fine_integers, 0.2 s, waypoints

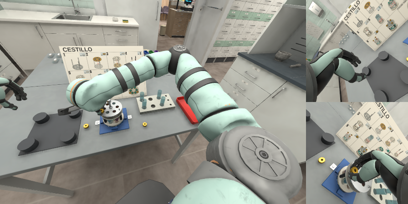R 494 -78 114, 0 1 -100, 93 -36 -1, 19, tips 15 24 104, 20 55 105, 6 56 105. L 588 134 202, 0 0 -100, -94 34 0, 29, tips 12 -19 104, 20 -61 105, 5 -61 105. Base. Camera 142 -52 494, 51 -47 -71, -60 -79 9
49365,-7826,11435,-25775,-17734,-96,1877,1489,2399,10408,2035,5488,10488,562,5584,10513,58755,13443,20215,-18100,25668,75,2943,1206,-1858,10435,1981,-6065,10549,497,-6057,10531,0,0,0

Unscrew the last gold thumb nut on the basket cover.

49366,-7816,11577,-28486,-13212,-18,1792,1519,2548,10376,2007,5491,10464,558,5557,10498,58746,13468,20214,-18097,25669,63,2956,1219,-1834,10437,1965,-6119,10546,493,-5979,10527,-6,2,1
